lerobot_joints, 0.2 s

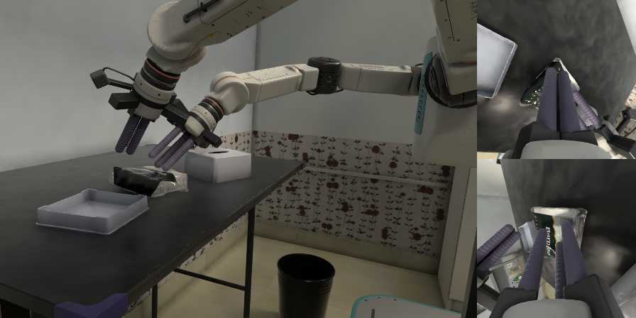R joints 94 -18 75 55 80 35 39, 657 420 801, 35 67 -65, 61 -69 -38, 30. L joints 162 61 2 99 104 39 57, 666 516 845, 57 -8 -82, 67 -53 52, 8. Torso joints 557. Camera 191 1028 953, 40 -90 -18, -91 -42 4
{"right_j1.pos": 93.7, "right_j2.pos": -17.6, "right_j3.pos": 75.2, "right_j4.pos": 55.1, "right_j5.pos": 79.5, "right_j6.pos": 35.4, "right_j7.pos": 38.6, "right_grip.pos": 26, "left_j1.pos": 161.9, "left_j2.pos": 61.5, "left_j3.pos": 1.5, "left_j4.pos": 99.2, "left_j5.pos": 103.9, "left_j6.pos": 39.3, "left_j7.pos": 56.9, "left_grip.pos": 7, "t1.pos": 557.1}

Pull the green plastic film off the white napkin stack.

{"right_j1.pos": 93.2, "right_j2.pos": -18.0, "right_j3.pos": 75.0, "right_j4.pos": 54.5, "right_j5.pos": 79.8, "right_j6.pos": 35.8, "right_j7.pos": 38.0, "right_grip.pos": 26, "left_j1.pos": 162.6, "left_j2.pos": 61.1, "left_j3.pos": -0.6, "left_j4.pos": 102.0, "left_j5.pos": 99.9, "left_j6.pos": 33.4, "left_j7.pos": 60.9, "left_grip.pos": 0, "t1.pos": 556.7}
